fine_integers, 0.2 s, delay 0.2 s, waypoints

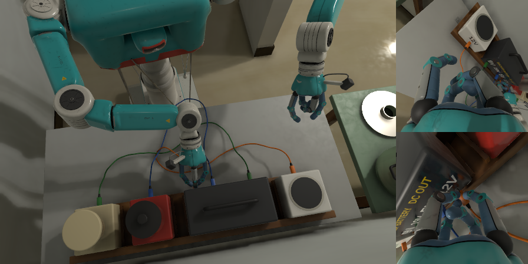R 614 34 60, 73 -10 -68, -67 10 -73, 0, tips 0 -14 123, 12 0 124, 0 -17 79, -9 0 123. L 538 377 188, 66 -6 -75, 75 -5 66, 0, tips 0 -17 96, 21 0 123, 0 16 68, -21 0 123. Base. Camera 724 9 840, -32 9 -94, 26 97 1
61430,3355,6038,-16243,18747,-8186,0,0,-1358,12340,1161,0,12419,0,-1709,7879,-899,0,12277,53756,37660,18780,18508,17273,6373,0,0,-1746,9594,2150,0,12310,0,1638,6790,-2138,0,12327,0,0,0

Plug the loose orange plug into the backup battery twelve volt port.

61637,3292,6039,-16219,18683,-8204,95,0,-695,11953,-73,0,11811,0,-1714,7818,183,0,11716,53732,37690,18731,18509,17275,6371,44,0,-2307,8521,2171,0,12313,0,1718,7717,-2118,0,12322,-39,0,-4
